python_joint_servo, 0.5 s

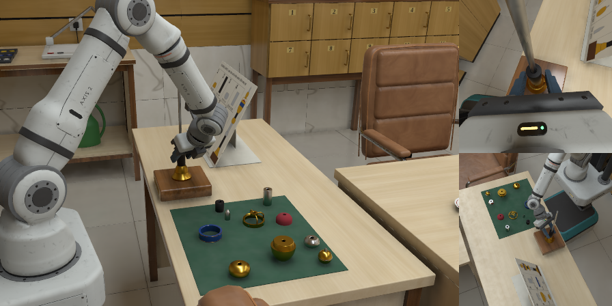R joints -18 33 113 66 51 46, 494 306 104, -13 70 -70, 98 18 0, 39. Torso joints 381. Camera 20 -939 651, 42 83 -37, 89 -45 1
arm.servo_j([-0.314, 0.568, 1.978, 1.151, 0.882, 0.807])
arm.gripper.move(0.039)
torso.move(0.381)

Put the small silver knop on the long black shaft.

arm.servo_j([-0.214, 0.554, 1.971, 1.068, 0.947, 0.796])
